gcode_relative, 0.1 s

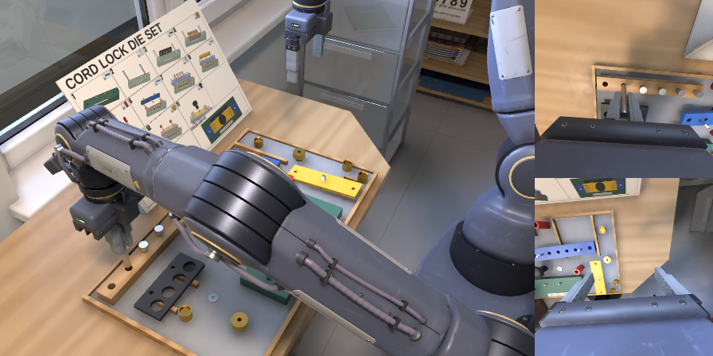R 523 -306 211, 0 0 -100, 0 -100 0, 110. L 622 187 95, 0 0 -100, -1 -100 0, 11. Base. Camera 147 561 740, 35 -65 -67, -88 -47 0

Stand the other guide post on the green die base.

T2 G91 G1 X-5.8 Y-6.2 Z7.2 A0.0 B0.0 C0.0 S0.1
